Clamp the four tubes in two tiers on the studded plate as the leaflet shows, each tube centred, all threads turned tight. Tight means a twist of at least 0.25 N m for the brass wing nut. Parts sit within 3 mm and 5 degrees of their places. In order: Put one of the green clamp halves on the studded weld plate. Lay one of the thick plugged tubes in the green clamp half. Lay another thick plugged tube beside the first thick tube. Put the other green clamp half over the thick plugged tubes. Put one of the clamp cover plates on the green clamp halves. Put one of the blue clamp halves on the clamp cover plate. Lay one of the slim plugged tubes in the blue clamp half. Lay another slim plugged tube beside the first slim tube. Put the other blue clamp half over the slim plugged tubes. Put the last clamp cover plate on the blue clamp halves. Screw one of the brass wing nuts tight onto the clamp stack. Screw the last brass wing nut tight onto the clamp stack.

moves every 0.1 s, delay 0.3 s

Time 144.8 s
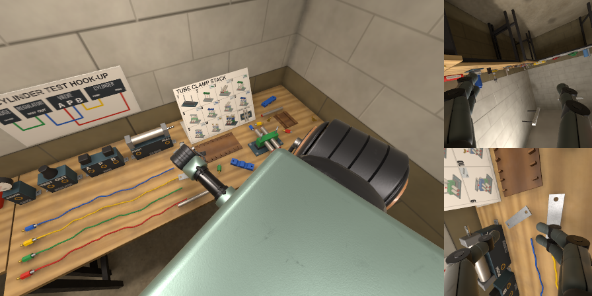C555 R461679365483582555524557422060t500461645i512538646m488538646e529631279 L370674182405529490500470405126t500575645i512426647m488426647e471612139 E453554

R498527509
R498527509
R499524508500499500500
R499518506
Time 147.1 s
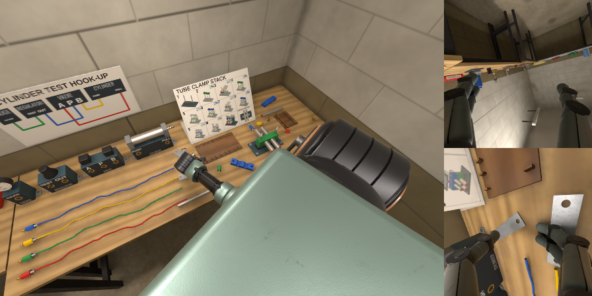C555 R459698371483582555524557422060t500461645i512538646m488537646e526630287 L370674182405529490500470405126t500575645i512426647m488426647e471612139 E453554

R502499499
R503498495
R504498491
R505498487
R505499485
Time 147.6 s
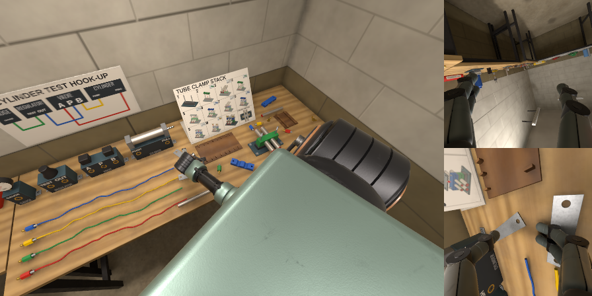C555 R459698370483582555524557422060t500461645i512538647m488538646e526630287 L370674182405529490500470405126t500575645i512426647m488426647e471612139 E453554

R505499486
R504500489
R503500494
hold
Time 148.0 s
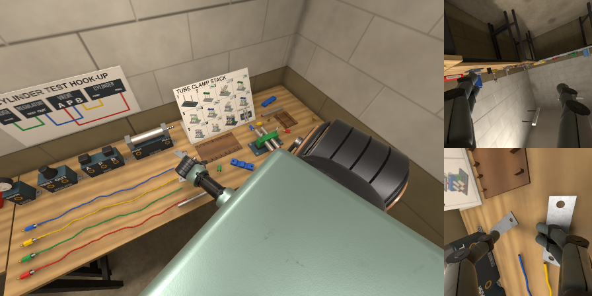C555 R461698365483582555524557422059t500461645i512537647m488537646e528631282 L370674182405529490500470405126t500575645i512426647m488426647e471612139 E453554

Ri500502500m500502501
hold
R501499501
R500492502i500502500m500503500
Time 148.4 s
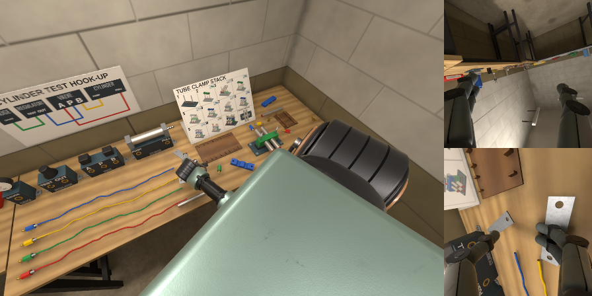C555 R461697363483582555524557422059t500461645i512537646m488537646e529631280 L370674182405529490500470405126t500575645i512426647m488426647e471612139 E453554

R499484504m500503500
R499480504501499500500i500500501m500501500
R500481502i500499500m500499500
R501488500i500499500
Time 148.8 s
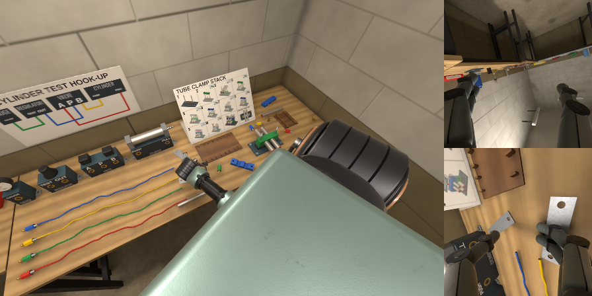C555 R461696364483582554524557422061t500461645i512538646m488538647e529631280 L370674182405529490500470405126t500575645i512426647m488426647e471612139 E453554

hold
hold
hold
Rt500498500i500502500m500501500
